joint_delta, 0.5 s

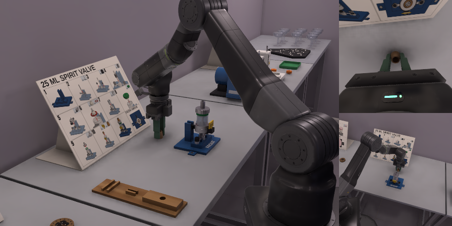R joints 49 59 64 0 57 -23, 418 -512 16, 0 0 -100, -43 -90 0, 25. Torso joints 455. Base. Camera 350 811 578, 2 -94 -34, -100 -2 0

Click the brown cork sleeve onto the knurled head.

R511437538500525489475 B500500500
